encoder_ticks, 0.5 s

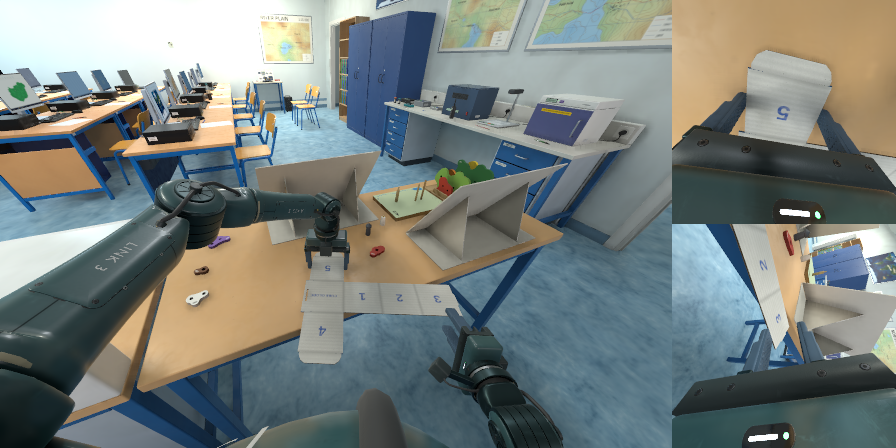R joints -26 11 -7 131 -4 -33 101, 416 -197 53, 94 12 -33, 33 3 94, 36. L joints 88 11 -118 53 -74 67 45, 583 110 12, 0 0 -100, 10 -99 0, 99. Torso joints 379. Base. Camera 114 13 522, 79 12 -60, 15 -99 0
1748,2173,1964,3538,2004,1673,3199,36,3048,2171,708,2648,1211,2808,2559,99,379,0,0,2048

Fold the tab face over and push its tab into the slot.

1759,2116,1992,3312,1969,2065,3192,23,3041,2168,707,2641,1211,2804,2554,93,379,0,0,2048
